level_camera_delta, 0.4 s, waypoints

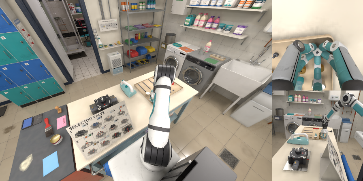R 202 837 679, 0 100 -1, -89 0 46, 17, tips 0 -18 146, 17 -5 146, 10 12 146, -9 13 146, -16 -4 146. Base. Head -33 44. Camera 856, 0 70 71, 100 0 0

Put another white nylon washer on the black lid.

R478425496500500500485t500510495i485503492m490490492r508489493l516502491 B500500500
